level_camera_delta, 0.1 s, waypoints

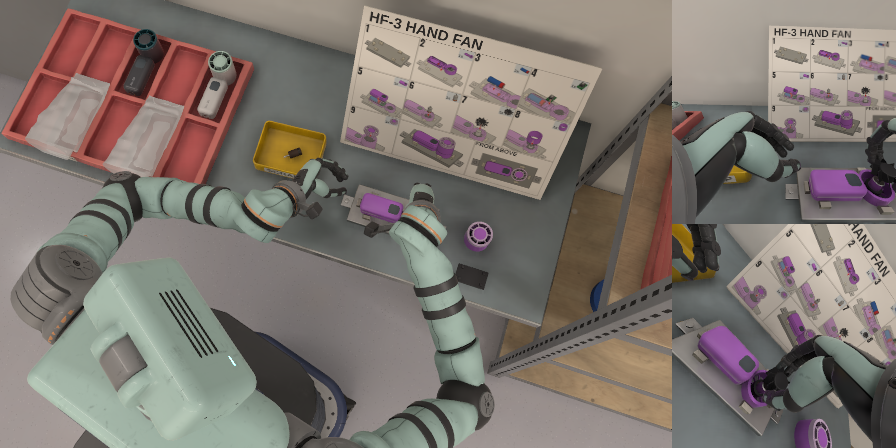R 127 1193 395, 0 100 -1, 29 1 96, 30, tips 13 17 104, 17 59 105, 3 60 105. L -12 1159 439, 72 70 2, 2 0 -100, 13, tips 13 -27 104, 18 -52 105, 3 -52 105. Base. Camera 1263, -2 95 30, 100 2 0

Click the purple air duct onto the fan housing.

R500505500501500500486t501513498i499491498m500495499 L500500500500500501499t500500500i500500500m500500499 B500500499
